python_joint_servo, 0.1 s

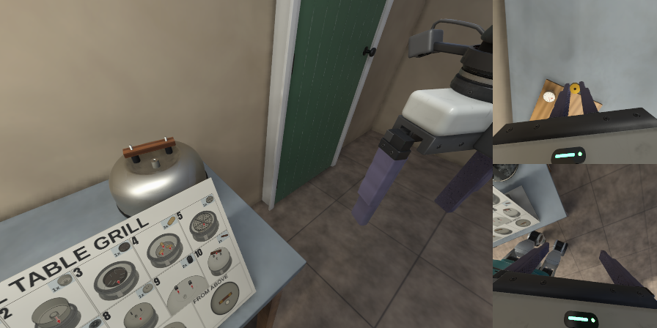R joints 131 48 -104 114 -59 95 -131, 369 -200 313, 0 0 -100, 26 -97 0, 128. L joints 98 104 -105 66 91 -82 -64, 218 748 85, 0 1 -100, -44 -90 -1, 23. Torso joints 331. Base. Camera 155 9 551, 77 8 -63, 10 -99 0
right.servo_j([2.283, 0.840, -1.823, 1.987, -1.031, 1.654, -2.293])
right.gripper.move(0.128)
left.servo_j([1.708, 1.812, -1.836, 1.146, 1.587, -1.433, -1.121])
left.gripper.move(0.023)
torso.move(0.331)
base.move(0.000, 0.000, 0.000)

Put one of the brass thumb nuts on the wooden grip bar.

left.servo_j([1.698, 1.811, -1.739, 1.343, 1.553, -1.522, -0.635])
left.gripper.move(0.013)
